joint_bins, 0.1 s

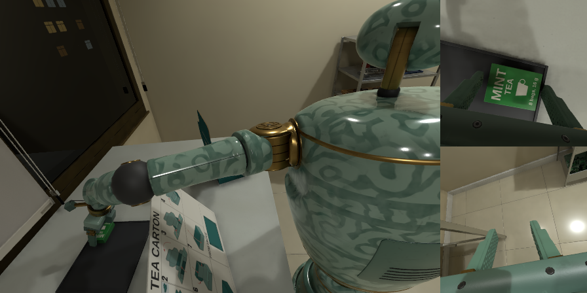R joints 26 21 -17 133 68 -129 -99, 476 -189 130, 64 15 -75, 2 -98 -18, 50. L joints 83 114 -113 69 -105 49 37, 88 837 29, 1 40 -91, 100 -3 -1, 89. Torso joints 365. Base. Camera -366 322 631, 84 8 -54, 1 -99 -13

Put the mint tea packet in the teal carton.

128 128 128 128 128 128 128 116 128 128 128 128 128 128 128 199 128 128 128 128
